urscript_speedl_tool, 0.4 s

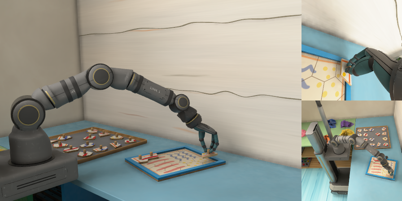R 208 407 1301, 2 100 2, 100 -2 0, 4, tips 13 30 105, 18 47 105, 3 48 105. Base. Camera 1228, -1 16 99, 100 3 0

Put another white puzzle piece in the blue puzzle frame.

speedl(in_tool([-0.001, -0.002, 0.043, 0.02, 0.01, 0.00]), a=5)
rq_move(255)
set_thumb([0.000, 0.000, 0.000])
set_index([0.000, 0.000, 0.000])
set_middle([0.000, 0.000, 0.000])
set_base([0.000, 0.000, 0.000])
